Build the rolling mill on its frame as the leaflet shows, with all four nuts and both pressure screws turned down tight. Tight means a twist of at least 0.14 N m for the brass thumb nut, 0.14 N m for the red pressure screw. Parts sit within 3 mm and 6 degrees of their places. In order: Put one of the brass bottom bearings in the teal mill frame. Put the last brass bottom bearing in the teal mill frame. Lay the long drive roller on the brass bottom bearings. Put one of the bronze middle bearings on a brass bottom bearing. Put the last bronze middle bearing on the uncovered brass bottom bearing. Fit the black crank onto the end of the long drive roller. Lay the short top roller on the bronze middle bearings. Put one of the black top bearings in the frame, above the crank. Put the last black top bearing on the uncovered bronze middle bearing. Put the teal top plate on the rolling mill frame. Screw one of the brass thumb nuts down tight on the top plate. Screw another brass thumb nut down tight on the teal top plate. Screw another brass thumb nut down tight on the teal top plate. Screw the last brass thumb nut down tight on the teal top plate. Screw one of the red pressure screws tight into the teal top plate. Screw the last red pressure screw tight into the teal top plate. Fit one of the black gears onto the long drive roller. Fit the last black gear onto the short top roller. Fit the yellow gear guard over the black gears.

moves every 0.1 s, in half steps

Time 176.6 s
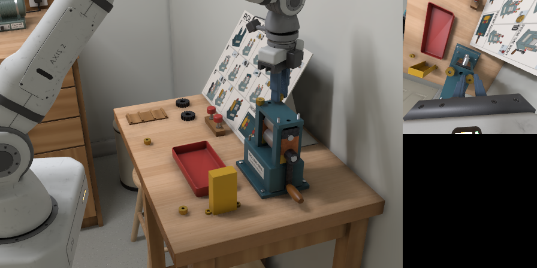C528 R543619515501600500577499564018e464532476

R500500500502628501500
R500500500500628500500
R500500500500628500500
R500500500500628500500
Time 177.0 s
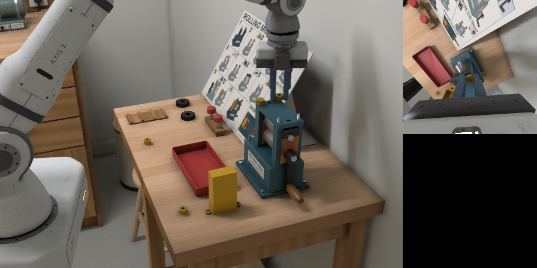C528 R543619515501600500598499480018e464532476

R500500500500628500500
R500500500500626500500
R500500500500626500500
R500500500500628500500
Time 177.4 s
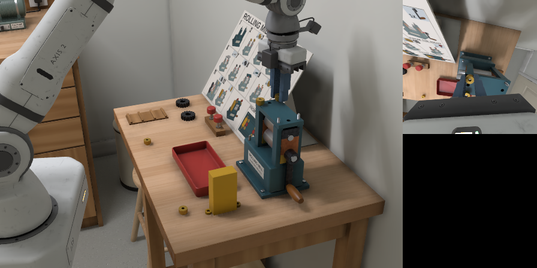C528 R543619515501600500547500412018e464532476

R500500500500628500500
R500500500501628498500
R500500500501628498500
R500500500500628500500
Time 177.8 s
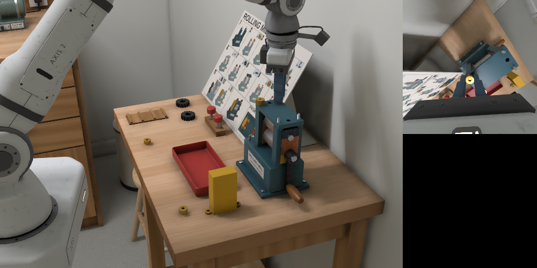C528 R543619515501600500460501408018e464532476

R500500500502628501500
R500500500500628500500
R500500500500628500500
R500500500500628500500
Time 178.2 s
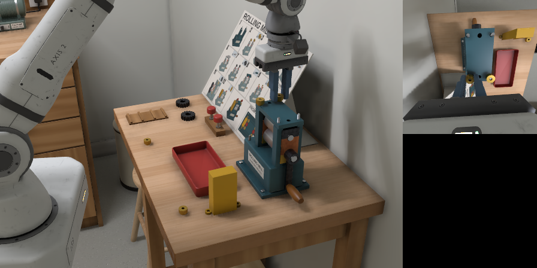C528 R543619515501600500403501474018e464532476

R499500502501628498500
R499500502501628498500
R499500502500628500500
R499500502500612500510
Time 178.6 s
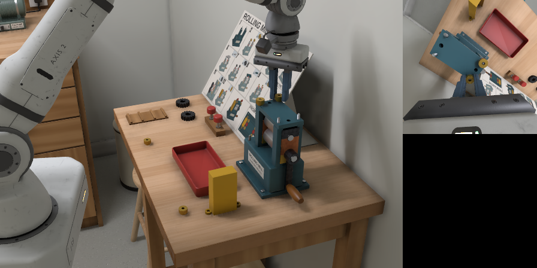C528 R543620515501600500413501550018e464532476

R499500502500528500509
R500500500500436500500
R500500500500384500500
R501500498500374500500
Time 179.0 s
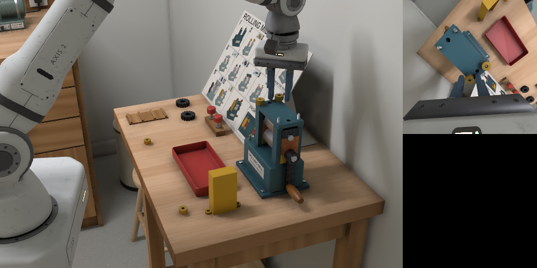C528 R543620516501600500402501521027e464532476

R500500500500372500500
R498498499500372500500
R498498499500372500500
R500500500500372500500
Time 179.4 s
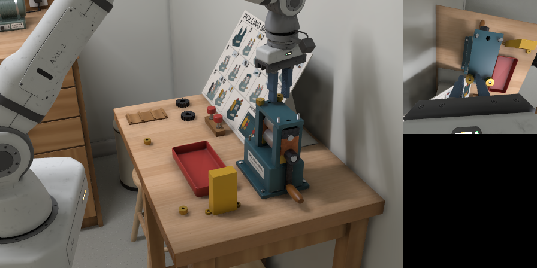C528 R543619515501600500422501437027e464532476

R500500500500372500500
R500500500500372500500
R500498500500372500500
R500500500498372499500
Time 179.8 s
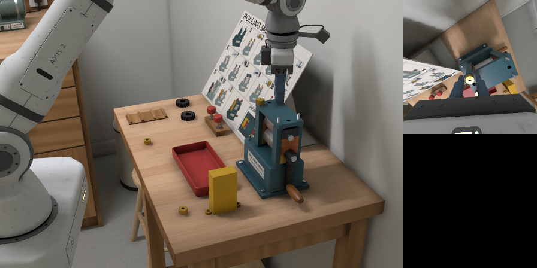C528 R543619516501600501490501401027e464532476

R500500500498372499500
R500500500500372500500
R500500500499372502500
R500500500500372500500
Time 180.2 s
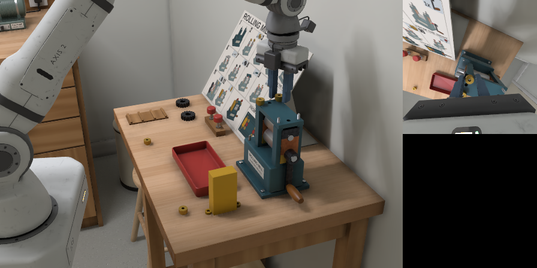C528 R543620516501600500579500438027e464532476

R499500502498372499500
R498498499498374499500
R498500499500374500500
R500500500500372500500
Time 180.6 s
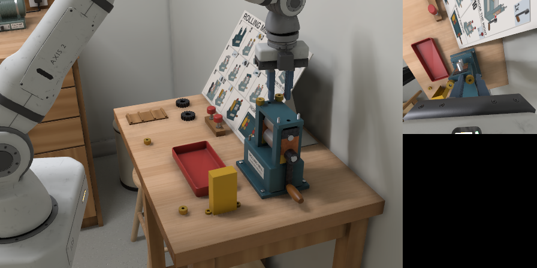C528 R543620516501600501598499522027e464532476

R500500500500372500500
R499498502500372500500
R499498502500372500500
R500500500500372500473
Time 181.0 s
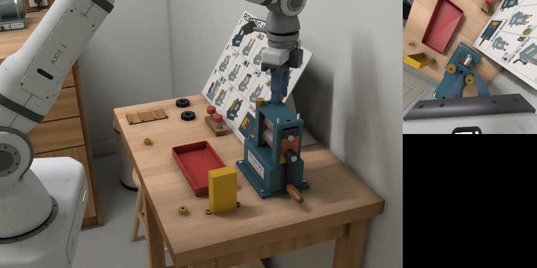C528 R543620516500600500543499590027e464532476

R500500500500372500500
R500500500500380500500
R502498501501422498500
R502498501501468498500
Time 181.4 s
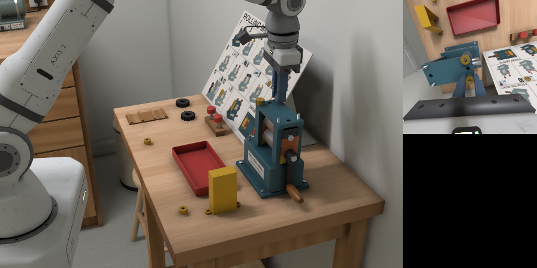C528 R543620515500600500479500598019e464532476

hold
hold
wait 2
R502500501501550498500
R502500501501600498500
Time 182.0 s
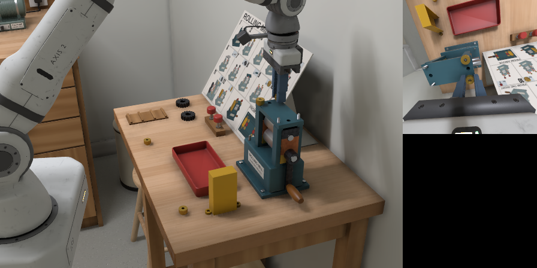C528 R543620515501600500487500599019e464532476

R502500501500628500500
R502500501500630500500
R502500501500630500500
R502500501500628500500
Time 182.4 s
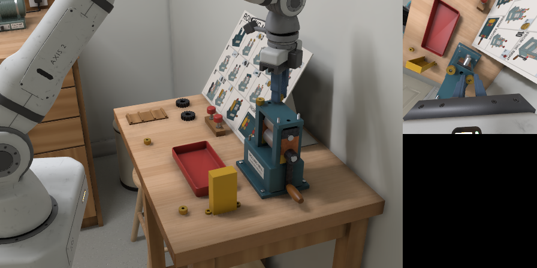C528 R543620516501600500569499572019e464532476

R502500501500628500500
R500500500500628500500
R500500500500628500500
R500498500500628500500
